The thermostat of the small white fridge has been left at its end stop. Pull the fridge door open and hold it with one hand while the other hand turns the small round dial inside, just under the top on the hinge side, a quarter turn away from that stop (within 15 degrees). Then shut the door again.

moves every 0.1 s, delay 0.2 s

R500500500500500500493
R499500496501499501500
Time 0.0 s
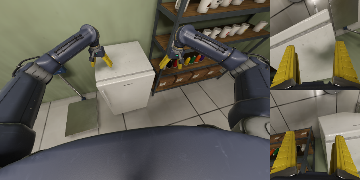C558 R572619375500600500400500503110e636572320 L440622385500600500400500503110e389575317

R497500489503498502477
R492502478507495503500
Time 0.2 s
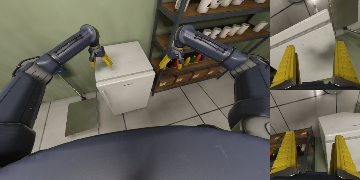C558 R572619375500600500400500503110e636572320 L440622385500600500400500503110e389575317

R486504468510492504471
R479507464512491506500
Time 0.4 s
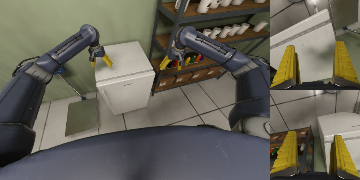C558 R571619373498600502400498502104e638572318 L440622385500600500400500503110e389575317

R472509465513490507485
R467512467513490507500e504526483
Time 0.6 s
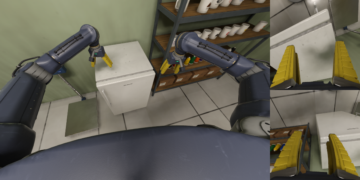C558 R567620365494599512400495494076e642575314 L440622385500600500400500503110e389575317

R463513470513490507487
R460515473514490507500
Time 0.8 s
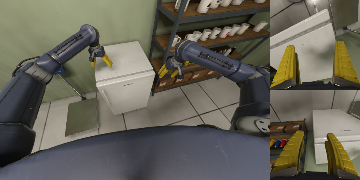C558 R560622357488597522402491485066e644578309 L440622385500600500400500503110e389575317

R457516476514490507491
R455517478513490507500
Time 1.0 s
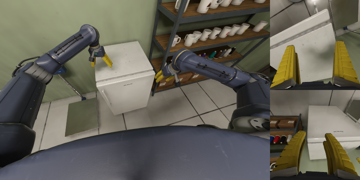C558 R552625351481593530403488477057e643585306 L440622385500600500400500503110e389575317

R454518480513490507493
R454519482513490506500
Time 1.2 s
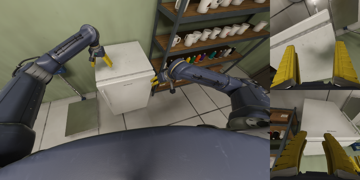C558 R542629346474589538406487468051e640593305 L440622385500600500400500503110e389575317

R453519484513491506495
R452519487512491506500
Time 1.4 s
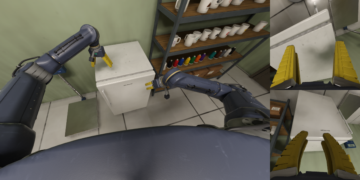C558 R534632342469585543409486462046e635602303 L440622385500600500400500503110e389575317

R451520488512491506496
R451521490512492506500
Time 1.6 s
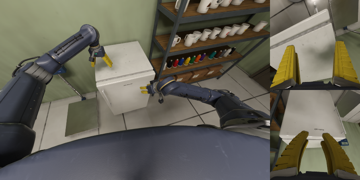C558 R524636339462579548412486454042e629612301 L440622385500600500400500503110e389575317

R451521491511492506497
R451521494511492505500
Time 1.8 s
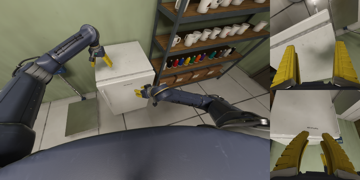C558 R513640336455573552416487447040e622621297 L440622385500600500400500503110e389575317

R451521496511492505497
R451521497510492505500e472518494
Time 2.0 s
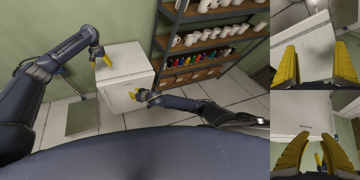C558 R500646334448564556421488440038e615629294 L440622385500600500400500503110e389575317

R452522498509493505500e471515498
R451523501509493504500e469513500
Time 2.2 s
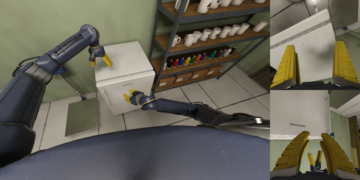C558 R489650333442558558425491434036e608634291 L440622385500600500400500503110e389575317

R451523503509493504500e467512501
R452522506508494504500e466510503
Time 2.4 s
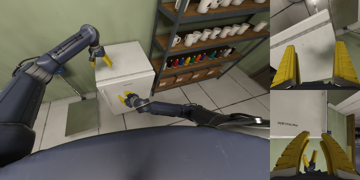C558 R478655333437552558429493430036e601637291 L440622385500600500400500503110e389575317

R453522509507495503497e464508504
R454523512506495503500e462506506
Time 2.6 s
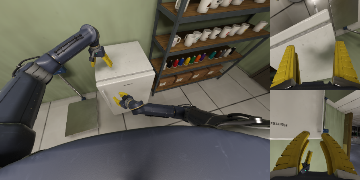C558 R467659334433546559433496426036e594640291 L440622385500600500400500503110e389575317

R455523516505496502500e461503507
R460521519503497501500e462501509
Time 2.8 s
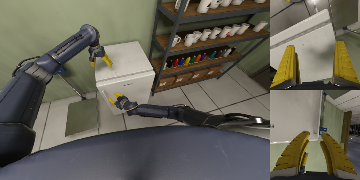C558 R456664336430541558435498424036e586642292 L440622385500600500400500503110e389575317

R466518521e465498510
R473515522e469497510
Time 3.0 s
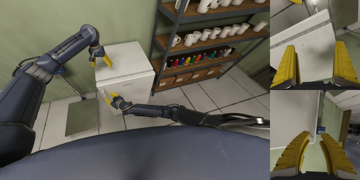C558 R446669339427538558438500422035e577643293 L440622385500600500400500503110e389575317

R478513520e474496509
R485510516e481496507
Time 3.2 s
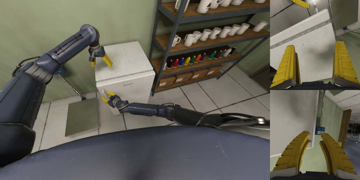C558 R439672344427537557438500421035e569643295 L440622385500600500400500503110e389575317

R491507511e488497505
R496504506e494498503
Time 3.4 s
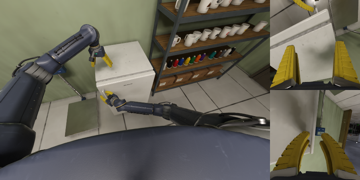C558 R436674347427537557438500421035e563643296 L440622385500600500400500503110e389575317

hold
hold
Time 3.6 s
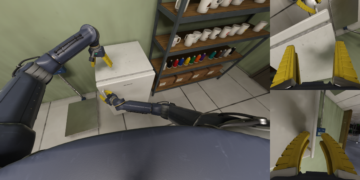C558 R433676349427537557438500421035e560642297 L440622385500600500400500503110e389575317

R500501501500500500465
hold
hold
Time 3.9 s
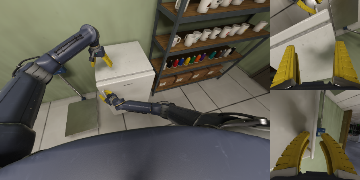C558 R433676350427538557438500421035e560642297 L440622385500600500400500503110e389575317

hold
hold
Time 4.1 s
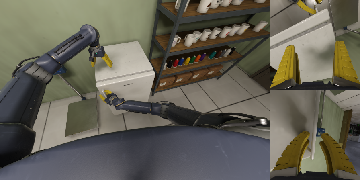C558 R433676350427538557438500421035e559642297 L440622385500600500400500503110e389575317

hold
hold
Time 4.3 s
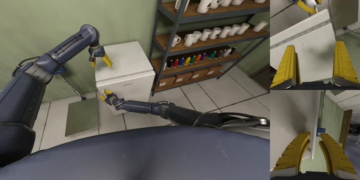C558 R433676350427538557438500421026e559642297 L440622385500600500400500503110e389575317

R499499497
hold
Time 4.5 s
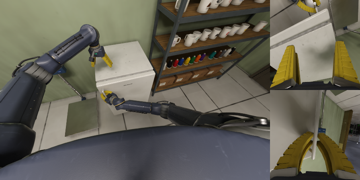C558 R433676350427538558438500422010e560642298 L440622385500600500400500503110e389575317

hold
R499500494500499500500
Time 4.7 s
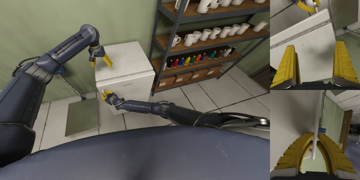C558 R434676350427538558438500422009e560642298 L440622385500600500400500503110e389575317

R501500489500498500500 L501500500500500500494
R505500480500496500500 L505500497502500498500
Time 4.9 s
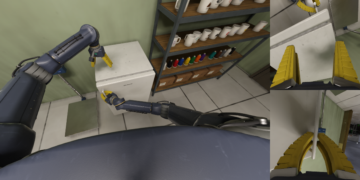C558 R434676350427538558438500422009e560642298 L440622385500600500400500502110e389575317

R509500470499493500500 L510500493504501496478
R516501457498491500500e530500499 L517501487507502493500
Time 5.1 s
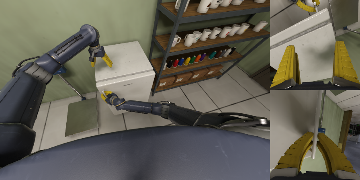C558 R434676350427537557439501421008e561642297 L440622385500600500400500503110e389575317

R521501450498489500500 L525503484510503491475
R523501452498488501500 L528507484511503489500
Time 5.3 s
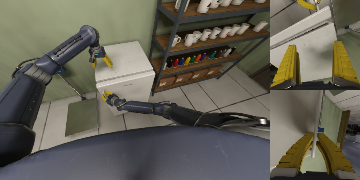C558 R436676346424537554442502418008e565642297 L442622383503600503400503503098e387577315

R525500453499487501500 L530509486511503488480
R529500452499487501500e540492500 L531511488512503488500
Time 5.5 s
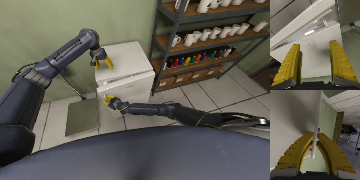C558 R441676335421538548448501414009e573642297 L448623380510599510401509506082e385582312

R532500453499487501500 L531514489512503488485
R534500455499487500500 L531517491512503488500e507545475
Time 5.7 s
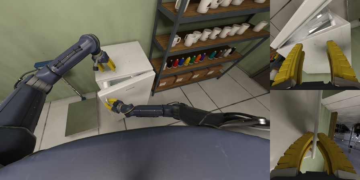C558 R445676328418538542454501411009e581641296 L453624377516597516402515508072e383589308

R536500456499486500500 L532519493512503488490
R537501459499486500500 L534523496512503488500
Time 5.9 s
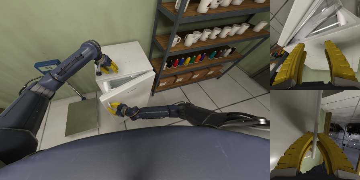C558 R454676316413537533465501406009e591639296 L461627374527593526404525513056e384597303

R537501462499487500500 L534526498513503488494
R535500467499489500500 L534529500513503488500
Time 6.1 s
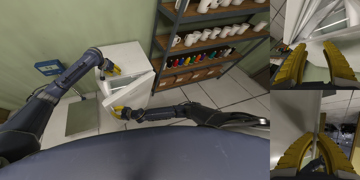C558 R462676307410538524475501403009e600635296 L468632373536587533407532518048e386607298

R531500472499490500500 L535532503512503489497
R525500478499492501500 L534536506510502490500
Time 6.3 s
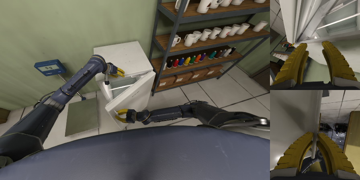C558 R469676301409538517482501402009e608631295 L474636372543582538410537522045e390616292

R520500482499494500500 L531536507508502492500
R513500487499496500500 L526534507506501494500
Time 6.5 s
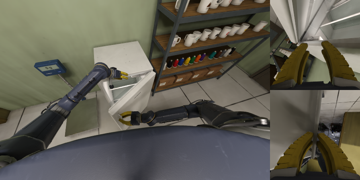C558 R478676294408538509491501400009e615628295 L483644373552572545415543529041e395625286

R507500491499497500500 L521530507504501496500
L514522505
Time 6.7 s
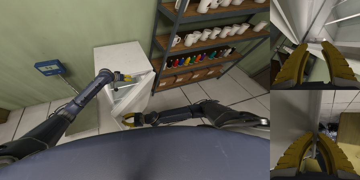C558 R483676291408538505495501400009e619625294 L490652374557566548418547533041e401631282

R500500495 L508514504501500500500
R499500496499499501500 L504507502
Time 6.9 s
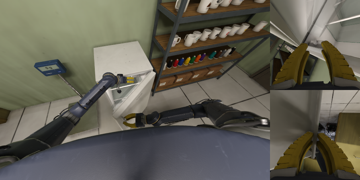C558 R485676289407538503497501400009e621624294 L495658376560563550420548535041e406635280

hold
hold
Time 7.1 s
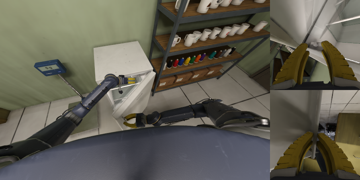C558 R485676289408538503498501400009e621624294 L497661377560562550420548536041e408635280

hold
L502503502500500500460
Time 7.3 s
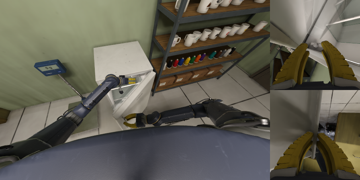C558 R485676289407538502498501400009e621624294 L497662377560562550420548536041e409636280

L506507505500500500460
L513512510500500500460
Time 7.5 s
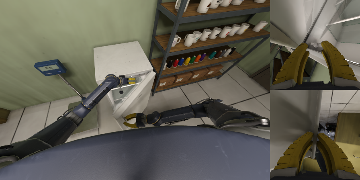C558 R485676289407538502498501400009e621624294 L497662377560562550420548536041e409636280

L519517514
L525519518500499500466
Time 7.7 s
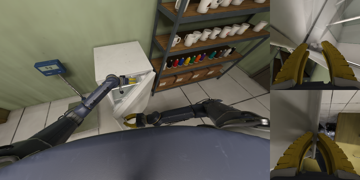C558 R485676289407538502498501400009e621624294 L499663378560562550420548536041e410636281

L528520521
L529519521
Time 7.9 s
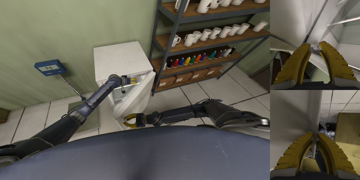C558 R485676289407538502498501400009e621624294 L503667381560562550420548536022e415636283

L528517519
L524515516
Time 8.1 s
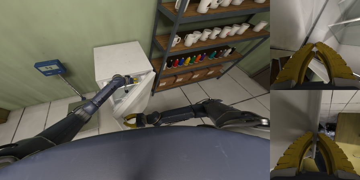C558 R485676289407538502498501400009e621624294 L509672386560562550420548535000e422636287

L520512513
L513509508
